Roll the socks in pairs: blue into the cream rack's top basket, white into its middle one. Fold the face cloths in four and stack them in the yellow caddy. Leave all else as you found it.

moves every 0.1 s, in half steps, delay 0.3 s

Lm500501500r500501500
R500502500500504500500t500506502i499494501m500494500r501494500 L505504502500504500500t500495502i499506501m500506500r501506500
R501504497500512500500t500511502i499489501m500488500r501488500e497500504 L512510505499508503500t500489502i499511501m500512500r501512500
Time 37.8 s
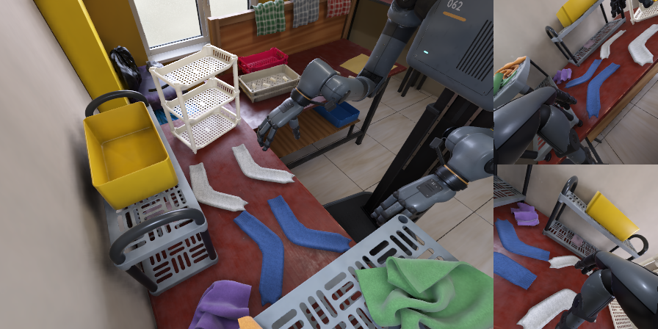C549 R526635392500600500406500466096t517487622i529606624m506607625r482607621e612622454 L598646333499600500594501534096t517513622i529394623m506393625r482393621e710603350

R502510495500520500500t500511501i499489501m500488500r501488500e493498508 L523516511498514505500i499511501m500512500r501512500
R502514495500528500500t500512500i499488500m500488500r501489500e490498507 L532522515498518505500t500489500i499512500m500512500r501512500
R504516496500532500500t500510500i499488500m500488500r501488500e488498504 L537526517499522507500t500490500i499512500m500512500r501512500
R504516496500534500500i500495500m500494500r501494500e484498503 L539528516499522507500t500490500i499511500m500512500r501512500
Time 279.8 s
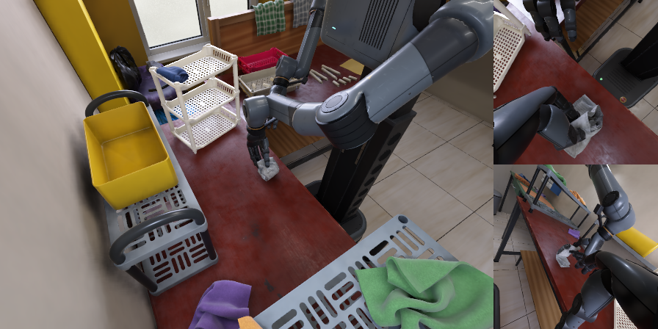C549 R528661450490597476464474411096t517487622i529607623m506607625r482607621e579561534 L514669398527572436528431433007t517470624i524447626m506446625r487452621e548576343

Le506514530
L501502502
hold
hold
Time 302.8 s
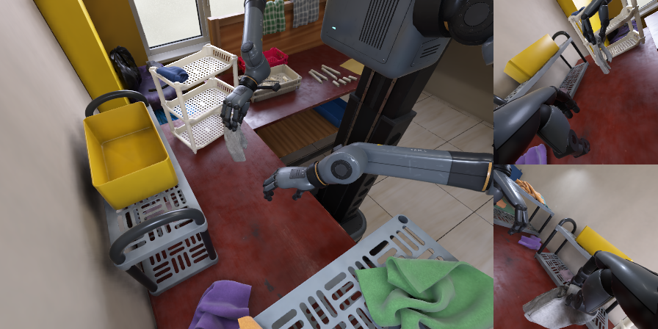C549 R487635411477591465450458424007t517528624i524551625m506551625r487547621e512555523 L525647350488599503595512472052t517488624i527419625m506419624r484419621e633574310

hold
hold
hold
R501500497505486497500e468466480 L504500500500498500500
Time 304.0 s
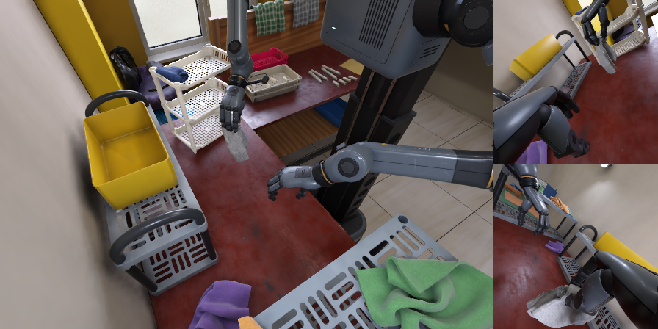C549 R488637411493595470479469407007t517528624i524551625m506551625r487547621e496535510 L529647351486599503596514478052t517488624i527419625m506419624r484419621e639576314

R498516510512468501500 L511502504501494502500
R499518507513468500500e479488466 L511500504499496503500
R499524507513468500500e479500466 L511502504499496503500
R501530506517468503500e477500458 L511502504501494502500
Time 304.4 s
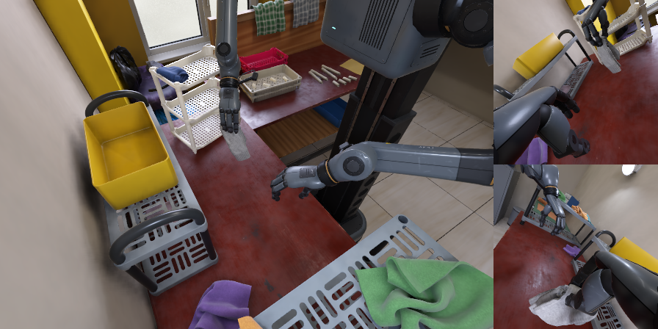C549 R487640413500597476499476403007t517528624i524551625m506551625r487547621e492532505 L530648351485599503597515480052t517488624i527419625m506419624r484419621e641577316

R498534501518470505500 L513502503500494500500
R504542485521478505500 L513504505500494500500
R510546466521484507500 L513502503500494500500
R516548456520490508500 L510504502500494500500
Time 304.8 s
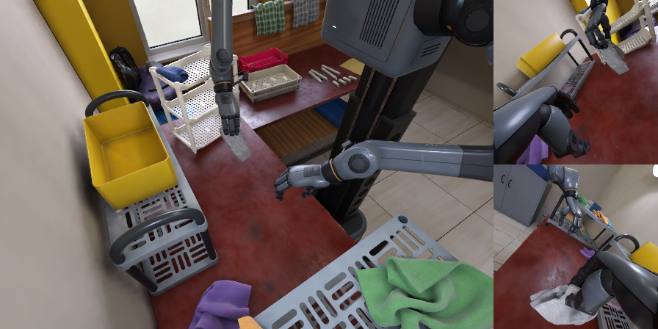C549 R487646415503599488526488404006t517528624i524551625m506551625r487547621e486531494 L533648352483599503597517485052t517488624i527419625m506419624r484419621e646579320

R518546451520494508500 L508502503500496500500
R517544449520496508500 L506502504500496500500
R517542449518498509500 L505500502
R520538446517500507500 L505500502
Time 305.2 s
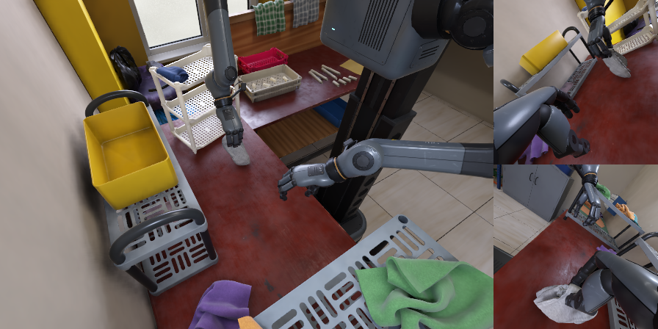C549 R489655410500600501536501407006t517528624i524551625m506551625r487547621e480530475 L535648352483599502598517488052t517488624i527419625m506419624r484419621e648580323

R522536445517500507500 L505500502500498500500
R524538444517500507500
R522538445517500507500 L503498501
R522538445517500507500 L503498501
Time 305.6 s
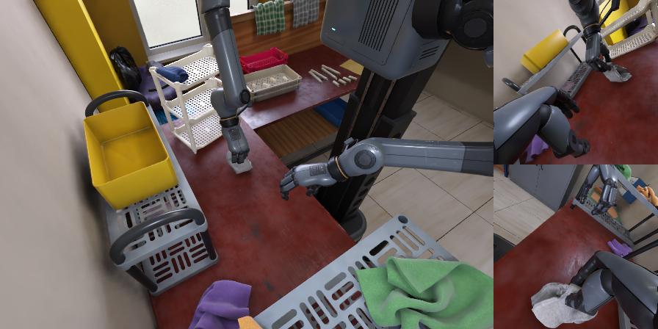C549 R493665398494598517537518409006t517528624i524551625m506551625r487547621e485530435 L536649353483599501598517490052t517488624i527419625m506419624r484419621e650580325

R520536446517500507500
R516530456514500506500
R511518468509498505500 L501500502
R507508483 L501500502
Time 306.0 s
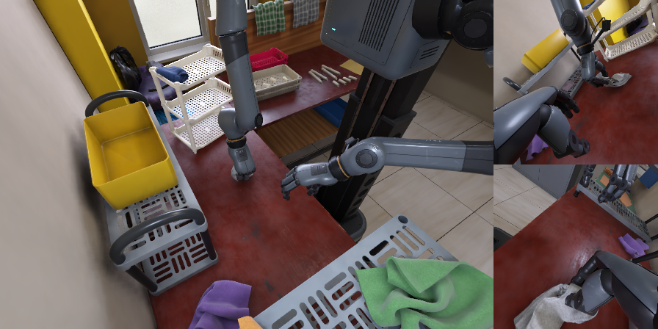C549 R497673387490596528535529411006t517528624i524551625m506551625r487547621e495535418 L537649353483599501598517491052t517488624i527419625m506419624r484419621e651580325

hold
hold
R500500500
hold
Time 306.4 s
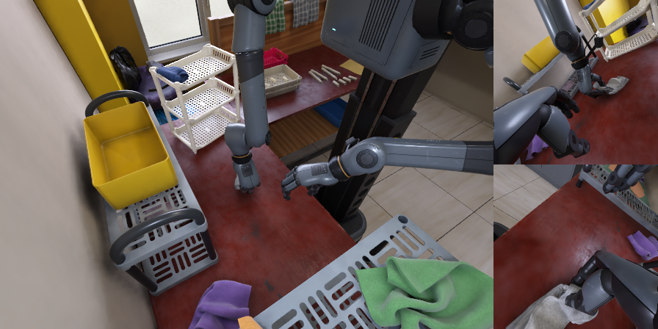C549 R499677380487593535535537414006t517528624i524551625m506551625r487547621e504539408 L537649353483599501598517491052t517488624i527419625m506419624r484419621e651580325

Rr500501500
Rt500508498i500501500m500504500r499508502
Rt500495499i501516502m500516500r498520502
Rt500486499i502524500m500527500r497530501
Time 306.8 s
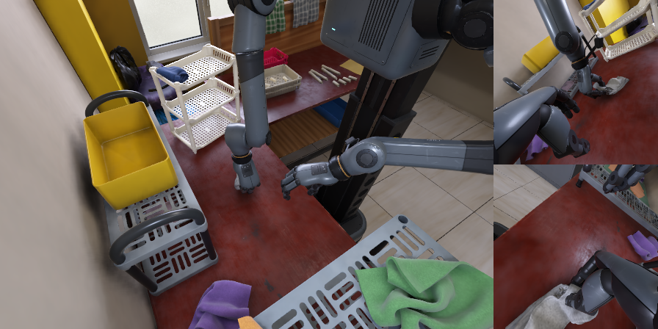C549 R499677380487593534535537414006t517528624i524551625m506551625r487547621e504539408 L537649353483599501598517491052t517488624i527419625m506419624r484419621e651580325

Rt500483499i503526498m500523499r498522499
Rt500487500m500516499
Rt500495500i501509499r499507499
hold
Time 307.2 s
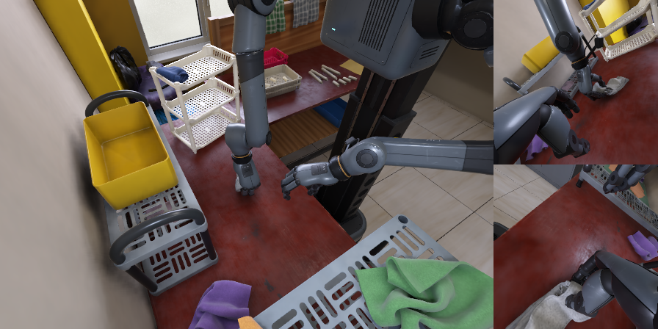C549 R499677380487593534535537414024t517524624i525564627m506565625r486565623e504539408 L537649353483599501598517491052t517488624i527419625m506419624r484419621e651580325

hold
hold
hold
hold
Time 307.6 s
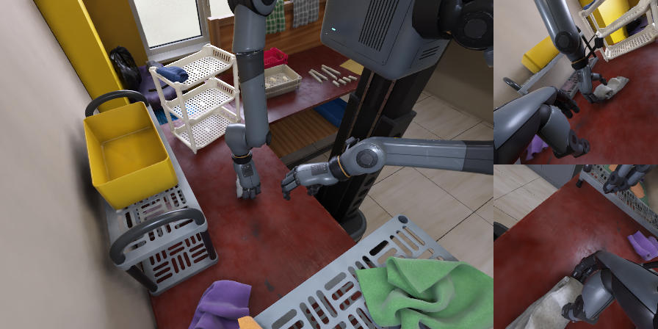C549 R499677380487593534535537414052t517512623i527581625m506581624r484580621e504539408 L537649353483599501598517491052t517488624i527419625m506419624r484419621e651580325

hold
R500498500
R500496500
R500494500
R501494502
R500492500
R500490500
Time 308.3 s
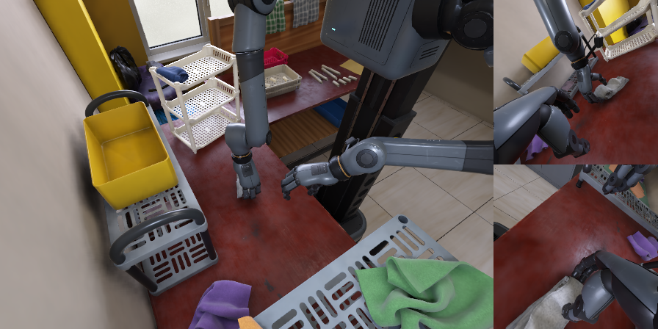C549 R499676380487593534535537414052t517513623i527581625m506581624r484581621e504539408 L537649353483599501598517491052t517488624i527419625m506419624r484419621e651580325

R500484500500502500500
R501478502498502501500
R501466502496502500500
R499454503495504498500
